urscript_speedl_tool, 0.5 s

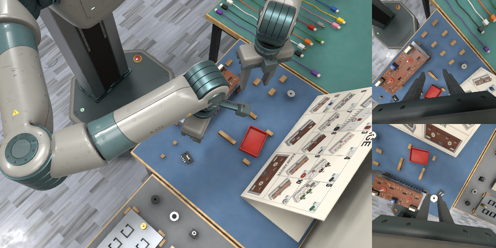R 39 785 312, 0 100 1, -41 1 -91, 22. L 201 809 481, 1 100 0, 97 0 22, 58. Base. Camera 920, 0 92 40, 100 0 0

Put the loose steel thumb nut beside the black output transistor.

speedl(in_tool([0.063, 0.096, 0.104, 0.00, 0.00, 1.66]), a=5) # right
rq_move(254) # right
speedl(in_tool([-0.001, -0.197, 0.003, 0.00, -0.01, 1.43]), a=5) # left
rq_move(58) # left
set_base([0.000, 0.000, 0.000])
